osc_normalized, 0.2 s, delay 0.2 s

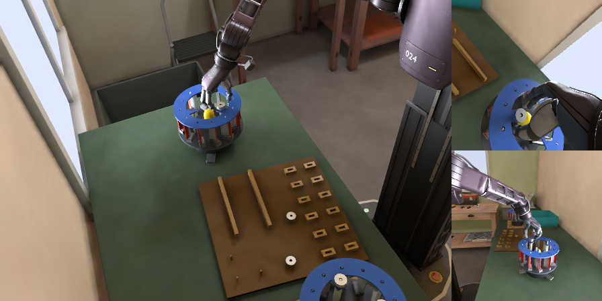R 479 -352 1044, -14 1 -99, 98 -11 -14, 39, tips 12 13 105, 20 65 106, 6 65 105, -8 34 55, -18 33 50. Base. Camera 890 503 1853, -29 -62 -73, -86 51 -9

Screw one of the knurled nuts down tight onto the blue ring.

[0.002, 0.005, -0.007, 0.003, -0.001, 0.533, 0.04, 0.000, 0.000, 0.000, 0.000, 0.000, 0.000, 0.000, 0.000, 0.000, 0.000, 0.000, 0.000, 0.000, 0.000, 0.000, 0.000, 0.000, 0.000]
